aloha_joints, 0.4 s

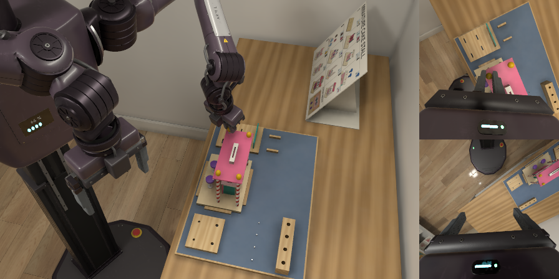R joints 162 10 -127 113 -40 57 -164, 376 -15 520, 0 0 -100, 0 100 0, 110. L joints 79 101 -111 130 -72 -34 29, 235 444 196, -1 29 -96, 100 0 0, 14. Torso joints 895. Base. Camera 783 -181 1114, -46 45 -76, 72 70 -2
[1.371, 1.759, -1.936, 2.273, -1.253, -0.589, 0.502, 0.13, 2.821, 0.177, -2.220, 1.979, -0.695, 0.988, -2.867, 1.00, 0.895, 0.000, 0.000, 0.000]

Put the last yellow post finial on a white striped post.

[1.361, 1.752, -1.946, 2.266, -1.230, -0.597, 0.496, 0.00, 2.822, 0.177, -2.220, 1.979, -0.695, 0.987, -2.867, 1.00, 0.895, 0.000, 0.000, 0.000]
